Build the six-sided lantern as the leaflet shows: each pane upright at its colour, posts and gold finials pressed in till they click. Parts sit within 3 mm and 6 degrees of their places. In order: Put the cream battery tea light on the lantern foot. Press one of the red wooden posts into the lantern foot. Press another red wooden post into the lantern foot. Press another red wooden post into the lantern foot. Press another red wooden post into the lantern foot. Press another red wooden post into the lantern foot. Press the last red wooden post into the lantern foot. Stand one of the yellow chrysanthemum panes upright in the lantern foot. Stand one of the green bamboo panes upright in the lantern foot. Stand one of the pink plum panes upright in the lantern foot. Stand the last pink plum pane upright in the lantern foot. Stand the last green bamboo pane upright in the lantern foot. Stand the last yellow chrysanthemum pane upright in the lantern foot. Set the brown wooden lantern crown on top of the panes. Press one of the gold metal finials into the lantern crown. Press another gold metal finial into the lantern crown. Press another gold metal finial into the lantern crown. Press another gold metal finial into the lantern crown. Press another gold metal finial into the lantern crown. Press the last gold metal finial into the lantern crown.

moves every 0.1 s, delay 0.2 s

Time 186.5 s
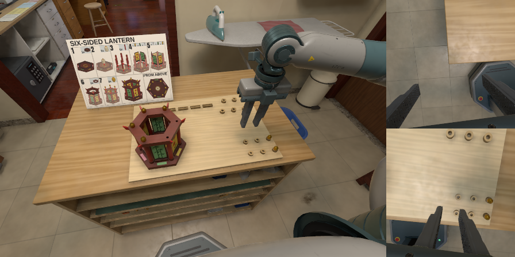C551 R553613350500600501599500513034e635553328 L370590294500600500597500525128e342510215 E486550

R557531489500498500500
R552530490500498500500
R542526491500498499500
R531521494
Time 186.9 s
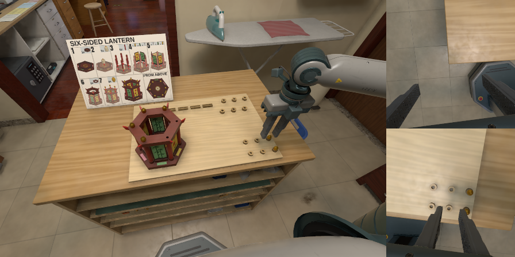C551 R572624346499600500599501516034e649555310 L370590294500600500597500525128e342510215 E486550

R517513496
R508506498
hold
hold
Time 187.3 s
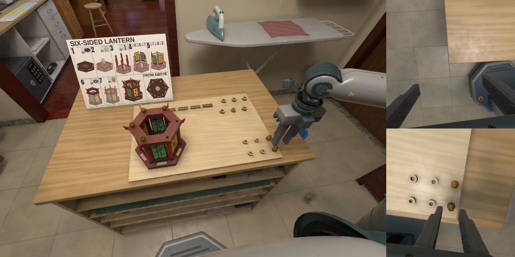C551 R580630345500600500599500517034e653555302 L370590294500600500597500525128e342509215 E486550

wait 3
R499499500
R498499500
hold
hold
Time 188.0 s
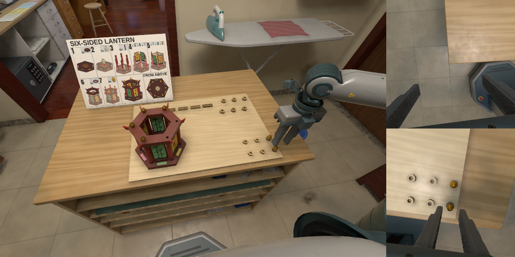C551 R580630345500600500599500517034e653555302 L370590294500600500597500525128e342509215 E486550

hold
R501510499
R501520499
R501526498
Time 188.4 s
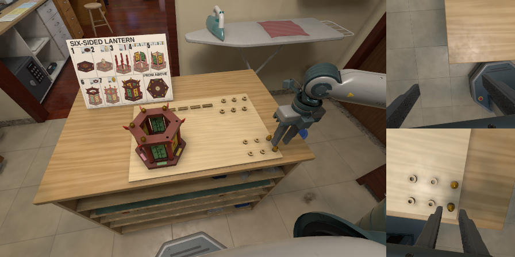C551 R580630345500600500599500517034e653555303 L370590294500600500597500525128e342509215 E486550

R500524499
R500516499
hold
hold
